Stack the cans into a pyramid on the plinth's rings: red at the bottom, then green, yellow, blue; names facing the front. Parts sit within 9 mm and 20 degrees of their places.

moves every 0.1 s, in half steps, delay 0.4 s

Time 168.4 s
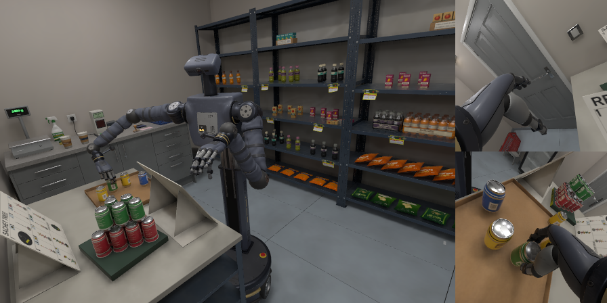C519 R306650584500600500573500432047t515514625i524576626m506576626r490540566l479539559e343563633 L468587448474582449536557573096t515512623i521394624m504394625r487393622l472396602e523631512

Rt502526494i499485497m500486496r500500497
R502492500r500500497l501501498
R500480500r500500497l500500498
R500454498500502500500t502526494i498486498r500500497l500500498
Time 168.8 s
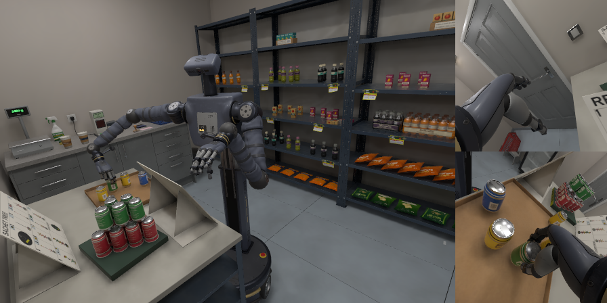C519 R306650584500600500573500432046t515516624i524577625m506577625r490540563l479539557e343563633 L468587448474582449536557573096t515512623i521394624m504394625r487393622l472396602e523631512

R503420495
R514394479498510500500r500501497l500501498
R530386455500524500500
R548398430500538498500e523482546
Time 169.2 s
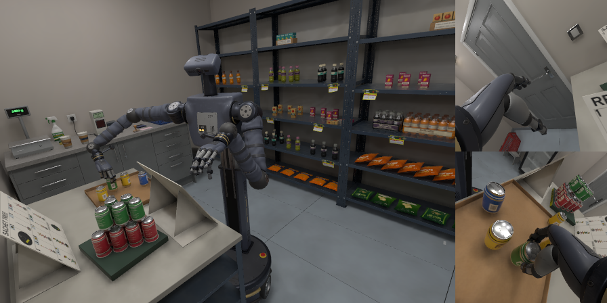C519 R306644583500600500573500431046t515516624i524577625m506577625r490540560l479540554e344562635 L468587448475582449536557573096t515512623i521394624m504394625r487393622l472396602e523631512

R559422405500550500500r500501499l500501498e521490537
R567450391500556500500e512496520
R570478389500558498500
R569496393500558498500r499501499
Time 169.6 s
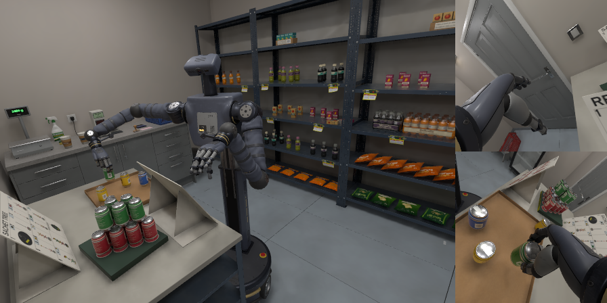C519 R313621572500600500557500418046t515516624i524576625m506577625r490541557l479541552e348556644 L468587448474582449536557573096t515512623i521394624m504394625r487393622l472396602e523631512

R564500400498554498500
R561500405498550500500
R561500407500548500500
R561500407500550498500
